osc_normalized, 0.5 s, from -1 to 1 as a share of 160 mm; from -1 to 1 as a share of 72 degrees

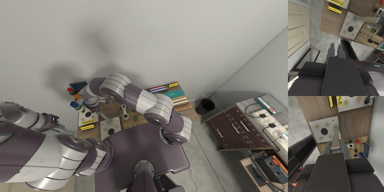R 354 222 280, 0 11 -99, 100 0 0, 28. L 232 372 416, 0 0 -100, 14 -99 0, 13. Base. Camera 7 -15 931, 50 -14 -86, -27 -96 0

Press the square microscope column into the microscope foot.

[0.000, 0.000, -0.079, 0.000, 0.000, 0.000, 0.62, 0.002, 0.001, -0.001, 0.000, 0.000, 0.000, 0.73, 0.000, 0.000, 0.000]
